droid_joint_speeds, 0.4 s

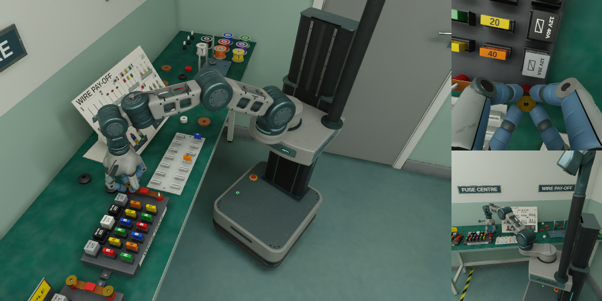R joints -12 36 54 49 1 77 74, 694 -188 67, 0 0 -100, -16 -99 0, 19, tips 0 -20 156, 19 0 157, 0 19 157, -20 0 156. Torso joints 522. Base. Camera 1018 439 869, -57 -43 -70, -64 77 5

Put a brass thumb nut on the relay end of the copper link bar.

[-0.07, 0.09, 0.06, -0.11, -0.03, 0.05, 2.07, 0.97, 0.000, 0.000, 0.000, 0.000, 0.000, 0.000, 0.000, 0.000, 0.000, 0.000, 0.000, 0.000, 0.000, 0.000, 0.000, 0.000]
